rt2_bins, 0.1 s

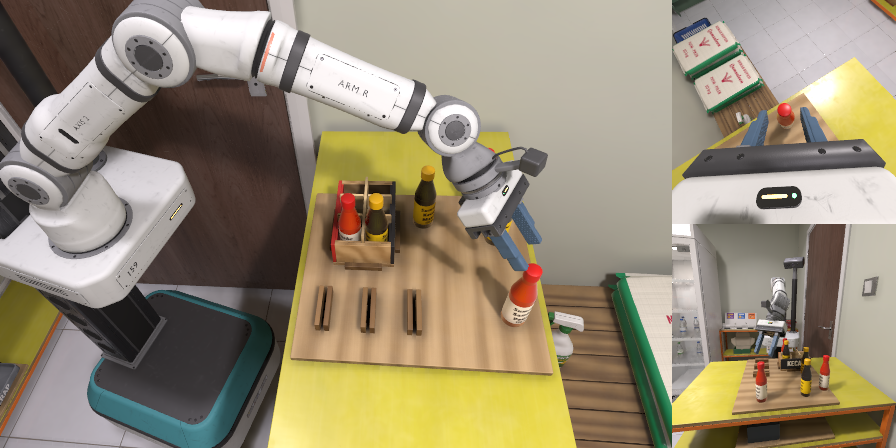R 857 97 1035, 63 -16 -76, -23 -97 1, 46. Base. Camera 780 -364 1600, -28 58 -77, 93 35 -7

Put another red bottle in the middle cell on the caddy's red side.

0 128 128 128 128 128 128 148 128 128 128
